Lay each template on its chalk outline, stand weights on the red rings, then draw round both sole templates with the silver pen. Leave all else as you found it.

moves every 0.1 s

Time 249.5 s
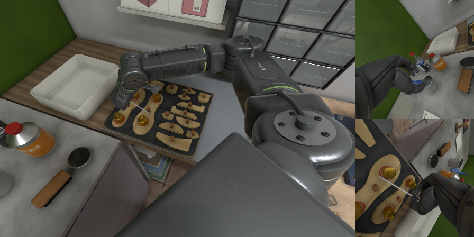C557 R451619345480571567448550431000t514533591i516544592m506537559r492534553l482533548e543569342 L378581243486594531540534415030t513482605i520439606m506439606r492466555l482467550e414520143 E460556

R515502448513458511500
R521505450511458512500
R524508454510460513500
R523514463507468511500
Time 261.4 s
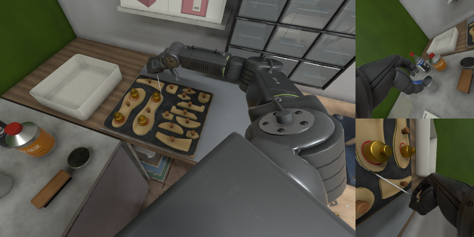C557 R473629400502579561401510490000t514533591i516544592m506537559r492534553l482533548e555579337 L378581243486594531540534415030t513482605i520439606m506439606r492466555l482467550e414520143 E460556

R469502489507474484500
R470501486508474486500
R472501482510475488500
R475501480511475489500
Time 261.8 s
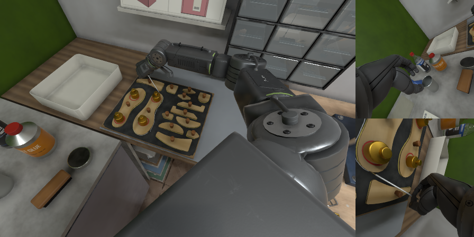C557 R462630396496573568412529463000t514533591i516544592m506537559r492534553l482533548e546579339 L378581243486594531540534415030t513482605i520439606m506439606r492466555l482467550e414520143 E460556

R477500477512474491500
R480500474513474492500
R483500471514474494500
R487501469515474496500
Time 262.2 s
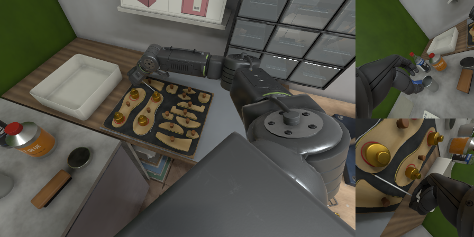C557 R454630388481564575430545444000t514533591i516544592m506537559r492534553l482533548e543579339 L378581243486594531540534415030t513482605i520439606m506439606r492466555l482467550e414520143 E460556

R491501468516474498500
R495501467516475500500
R499500467515475502500
R503500467515475504500
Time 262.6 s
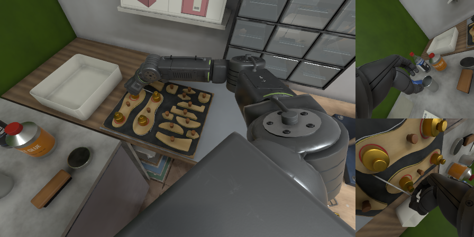C557 R450630378459550577449557436000t514533591i516544592m506537559r492534553l482533548e548580338 L378581243486594531540534415030t513482605i520439606m506439606r492466555l482467550e414520143 E460556

R508501467515474507500
R510501468514475508500
R509501472510479507500
R506501477506485505500
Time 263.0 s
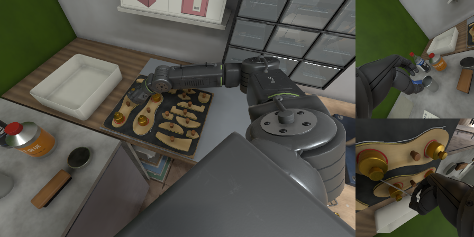C557 R452630367435534568463564433000t514533591i516544592m506537559r492534553l482533548e557579336 L378581243486594531540534415030t513482605i520439606m506439606r492466555l482467550e413520143 E460556

R503500486503491503500
R501500492
hold
hold
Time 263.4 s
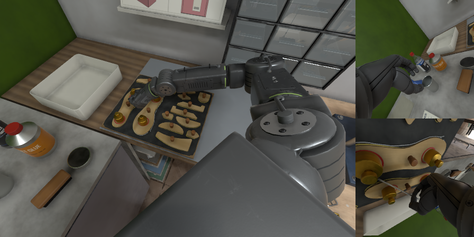C557 R452630363429530563467565432000t514533591i516544592m506537559r492534553l482533548e559579336 L377581243486594531540534415030t513482605i520439606m506439606r492466555l482467550e414520144 E460556

hold
R501495500
R501490500
R501482500
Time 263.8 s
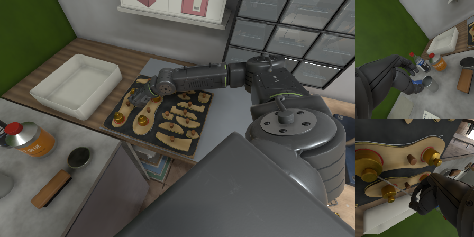C557 R452628363429530564467565432000t514533591i516544592m506537559r492534553l482533548e559578336 L377581243486594531540534415030t513482605i520439606m506439606r492466555l482467550e413520143 E460556

R499476497
R492471485499499499500e497489505
R483470470497497497500
R472477453494495494500
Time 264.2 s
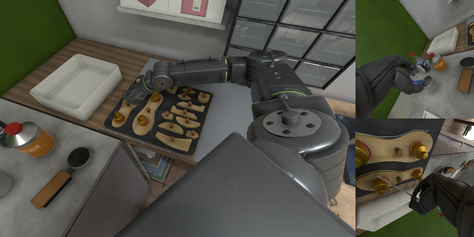C557 R449619357428533562469564430000t514533591i516544592m506537559r492534553l482533548e558575337 L377581243486594531540534415030t513482605i520439606m506439606r492466555l482467550e413520143 E460556

R463487440492492491500
R458497433492491490500
R458504432492491490500
R467514445494494492500
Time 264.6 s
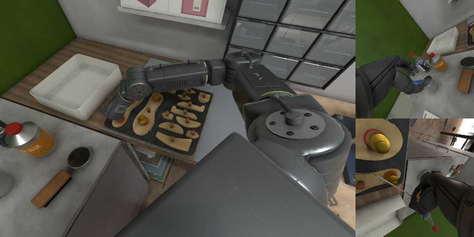C557 R435619336427546551483560422000t514533591i516544592m506537559r492534553l482533548e544578340 L378581243486594531540534415030t513482605i520439606m506439606r492466555l482467550e414520144 E460556

R478521461496496495500
R490519479
hold
hold
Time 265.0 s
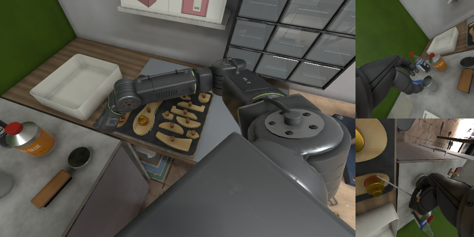C557 R431624328428550548487559420000t514533591i516544592m506537559r492534553l482533548e536582338 L378581243486594531540534415030t513482605i520439606m506439606r492466555l482467550e414520144 E460556

hold
hold
R500504498
R499508496
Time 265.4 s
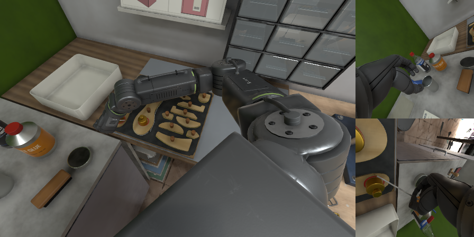C557 R430625328428550548487559420000t514533591i516544592m506537559r492534553l482533548e536582338 L378581243486594531540534415030t513482605i520439606m506439606r492466555l482467550e414520144 E460556

R498510496499499503500
R499509497498498506500
R499506499497497509500
R500503500497496511500
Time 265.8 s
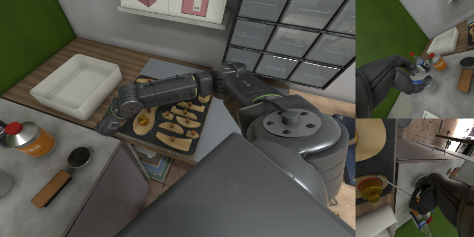C557 R429628327424546545485556419000t514533591i516544592m506537559r492534553l482533548e537585337 L378581243486594531540534415030t513482605i520439606m506439606r492466555l482467550e414520144 E460556

R500500498499494515500
R499500494502493518500
R491500486504498515500
R481500482504505508500
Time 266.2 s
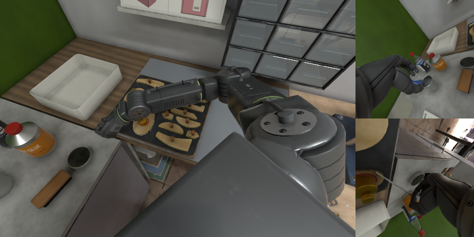C557 R427628324415531542480554419000t514533591i516544592m506537559r492534553l482533548e540588335 L377581243486594531540534415030t513482605i520439606m506439606r492466555l482467550e413520143 E460556

R474499491499515499500
R472498506494523493500
R475499519490527491500
R479499524488528491500
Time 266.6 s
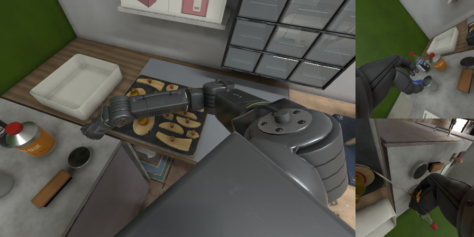C557 R418628327429539559464551422000t514533591i516544592m506537559r492534553l482533548e531596331 L378581243486594531540534415030t513482605i520439606m506439606r492466555l482467550e414520144 E460556

R483499526488528493500
R486499527488529495500
R489498528489529497500
R491498529489529499500
